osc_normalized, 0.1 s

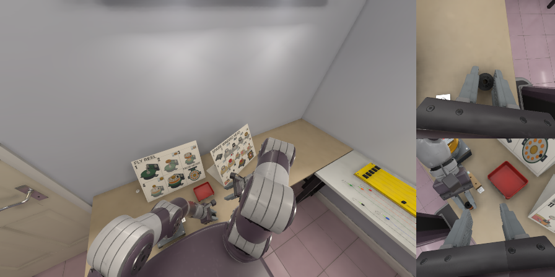R 281 -291 185, 31 53 -79, 87 -50 0, 50. L 252 -202 23, -15 -56 -81, -97 25 1, 26. Base. Camera 15 -40 938, 65 -33 -69, -45 -89 0

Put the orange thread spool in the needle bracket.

[0.000, 0.000, 0.000, 0.000, 0.000, 0.000, -0.06, 0.003, 0.005, 0.069, 0.000, 0.000, 0.000, 0.97, 0.000, 0.000, 0.000]
